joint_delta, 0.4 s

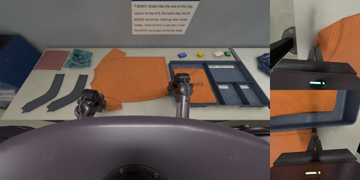R joints -6 -4 12 108 -12 -102 -91, 408 -273 29, -1 0 -100, -100 -1 1, 4. L joints -29 -7 7 129 -18 -99 -82, 298 228 45, 0 0 -100, 100 0 0, 5. Torso joints 805. Base. Head 0 63. Camera 116 0 675, 45 0 -89, 0 -100 0

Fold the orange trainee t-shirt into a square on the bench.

R531501500495501474499502 L595505498448508456499502 B500500500 E500500
